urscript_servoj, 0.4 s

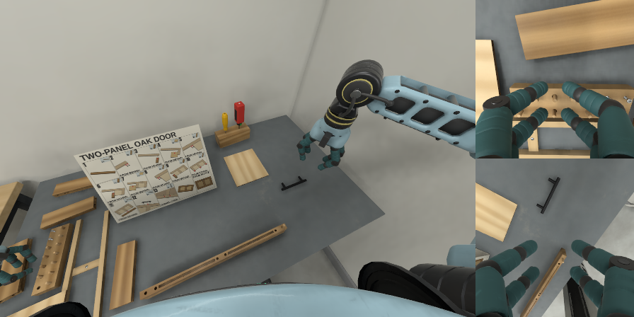R joints 100 70 -90 121 -82 97 6, 400 -266 302, 0 0 -100, -70 -71 0, 38, tips 19 -28 131, 19 27 131, -19 27 131, -19 -28 131. L joints 74 104 -111 80 -78 56 -11, 241 653 73, -1 0 -100, 96 29 -1, 15, tips 19 16 131, 19 -15 131, -19 -16 131, -19 16 131. Torso joints 773. Base. Camera 128 -6 667, 62 -7 -78, -10 -99 0
servoj([1.7514, 1.2276, -1.5657, 2.1156, -1.4328, 1.6867, 0.1021]) # right
rq_move(167) # right
set_thumb([0.019, -0.028, 0.131]) # right
set_index([0.019, 0.027, 0.131]) # right
set_middle([-0.019, 0.027, 0.131]) # right
set_ring([-0.019, -0.028, 0.131]) # right
servoj([1.2976, 1.8095, -1.9348, 1.3934, -1.3662, 0.9721, -0.1990]) # left
rq_move(220) # left
set_thumb([0.019, 0.016, 0.131]) # left
set_index([0.019, -0.015, 0.131]) # left
set_middle([-0.019, -0.016, 0.131]) # left
set_ring([-0.019, 0.016, 0.131]) # left
set_torso([0.773])
set_base([0.000, 0.000, 0.0000])

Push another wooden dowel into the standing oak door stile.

rq_move(166) # right
set_index([0.019, 0.028, 0.131]) # right
set_middle([-0.019, 0.028, 0.131]) # right
servoj([1.2851, 1.7860, -1.9675, 1.3738, -1.3470, 0.9244, -0.2048]) # left
set_index([0.019, -0.016, 0.131]) # left
set_ring([-0.019, 0.016, 0.132]) # left
set_base([0.000, 0.000, -0.0001])
